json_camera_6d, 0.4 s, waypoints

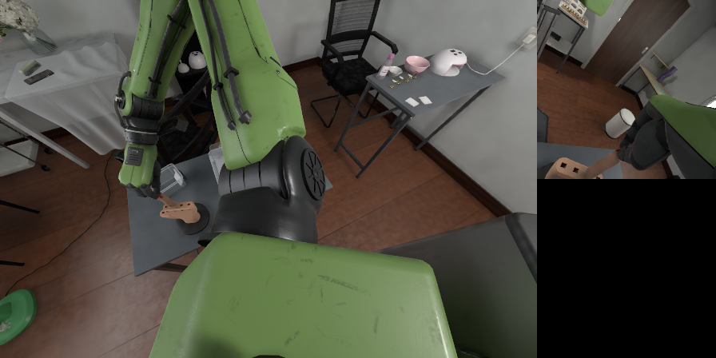R -302 37 480, -15 62 77, -8 77 -64, 0, tips 14 42 123, 16 54 126, 7 45 63, -10 43 56. Base. Head -82 60. Camera 1430, 0 -49 -87
{"arm": {"position": [-0.302, 0.037, 0.480], "rotation": [0.985, 0.156, 0.067, -0.078, 0.766, -0.638], "gripper": 0.000, "thumb": [0.014, 0.042, 0.123], "index": [0.016, 0.054, 0.126], "middle": [0.007, 0.045, 0.063], "ring": [-0.010, 0.043, 0.056]}, "base": [0.000, 0.000, 0.000], "head": [-1.427, 1.056]}

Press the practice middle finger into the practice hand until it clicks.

{"arm": {"position": [-0.302, 0.040, 0.483], "rotation": [0.984, 0.160, 0.075, -0.076, 0.766, -0.638], "gripper": 0.000, "thumb": [0.017, 0.058, 0.117], "index": [0.019, 0.038, 0.119], "middle": [0.007, 0.045, 0.063], "ring": [-0.010, 0.043, 0.056]}, "base": [0.000, 0.000, 0.000], "head": [-1.424, 1.055]}
